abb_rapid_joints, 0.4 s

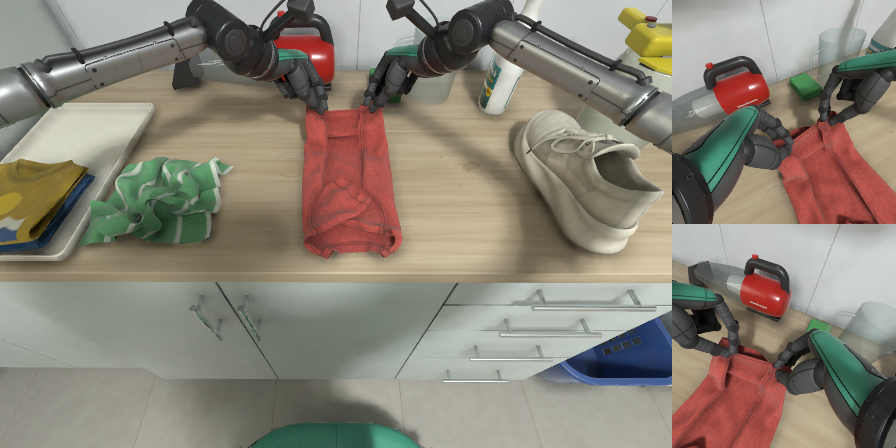R joints 81 34 -72 75 74 -50 41, 663 -68 954, -5 44 -90, 99 12 0, 0, tips 16 42 123, 24 55 125, 6 55 124, -10 43 56, -22 42 51. L joints 90 33 -86 78 77 -44 51, 650 31 956, -5 -45 -89, -99 11 1, 0, tips 16 -45 122, 23 -53 124, 6 -55 124, -11 -43 56, -22 -42 51. Torso joints 248. Base. Head 0 46. Camera 131 0 1292, 60 0 -80, 0 -100 0
T_ROB_R: MoveAbsJ [81.1,33.7,-72.5,74.5,74.1,-50.4,40.8], vmax, fine, tool0;
T_ROB_R: g_MoveTo 0.0;
T_ROB_R: Set_thumb [15.8,41.7,122.9];
T_ROB_R: Set_index [23.5,54.8,125.0];
T_ROB_R: Set_middle [6.5,55.4,124.4];
T_ROB_R: Set_ring [-10.1,43.1,55.8];
T_ROB_R: Set_little [-22.0,42.0,50.6];
T_ROB_L: MoveAbsJ [89.6,32.8,-86.3,77.8,76.7,-44.4,51.3], vmax, fine, tool0;
T_ROB_L: g_MoveTo 0.0;
T_ROB_L: Set_thumb [16.3,-45.1,121.9];
T_ROB_L: Set_index [22.6,-52.7,123.5];
T_ROB_L: Set_middle [5.7,-55.0,124.4];
T_ROB_L: Set_ring [-10.6,-42.7,55.9];
T_ROB_L: Set_little [-22.0,-41.7,51.1];
Set_torso [248.1];
Set_base [0.0,0.0,0.0];
Set_head [0.1,45.9];

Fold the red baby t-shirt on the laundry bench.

T_ROB_R: MoveAbsJ [81.9,39.1,-73.1,84.4,70.8,-49.4,46.9], vmax, fine, tool0;
T_ROB_R: Set_thumb [15.8,45.8,121.7];
T_ROB_R: Set_index [23.0,52.1,124.1];
T_ROB_R: Set_middle [6.1,53.4,123.2];
T_ROB_R: Set_ring [-10.1,42.8,55.9];
T_ROB_R: Set_little [-21.5,41.8,50.8];
T_ROB_L: MoveAbsJ [91.1,37.2,-86.2,86.9,71.2,-45.0,57.9], vmax, fine, tool0;
T_ROB_L: g_MoveTo 0.2;
T_ROB_L: Set_thumb [17.3,-57.0,116.8];
T_ROB_L: Set_index [22.3,-47.9,121.5];
T_ROB_L: Set_middle [5.5,-47.6,121.1];
T_ROB_L: Set_ring [-10.8,-42.9,55.7];
T_ROB_L: Set_little [-21.5,-41.7,51.0];
